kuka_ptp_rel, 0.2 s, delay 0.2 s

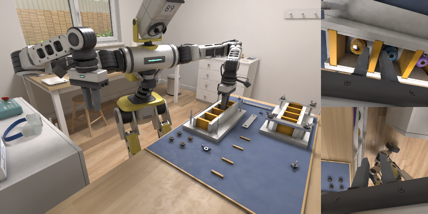R joints 121 81 -98 119 -74 108 92, 330 -350 201, 0 0 -100, -78 -62 0, 22. L joints 110 70 -114 126 -88 82 73, 346 275 66, -1 0 -100, 32 -95 0, 22. Torso joints 370. Base. Camera 904 -432 452, -78 46 -42, 50 86 1

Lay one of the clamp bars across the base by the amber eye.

R: PTP_REL {A1 0.01, A2 -0.08, A3 0.01, A4 0.01, A5 0.03, A6 0.01, A7 0.09}
L: PTP_REL {A1 2.69, A2 1.73, A3 2.35, A4 -0.93, A5 3.21, A6 4.11, A7 -2.50}
